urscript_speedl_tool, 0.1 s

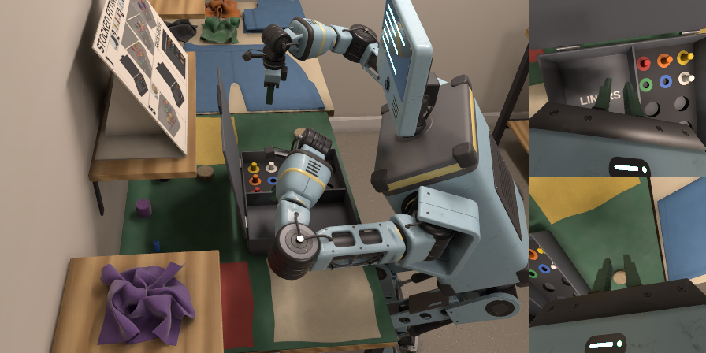R 49 985 1465, -6 100 0, 4 0 100, 22. L 63 1027 1069, -42 90 12, 26 0 96, 22. Base. Camera 1126, 2 67 74, 100 -3 0

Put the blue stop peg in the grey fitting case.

speedl(in_tool([0.000, 0.000, 0.000, 0.00, 0.00, 0.00]), a=5) # right
rq_move(204) # right
speedl(in_tool([-0.046, -0.199, -0.023, -0.05, 0.03, 0.18]), a=5) # left
rq_move(205) # left
set_base([0.000, 0.000, 0.00])
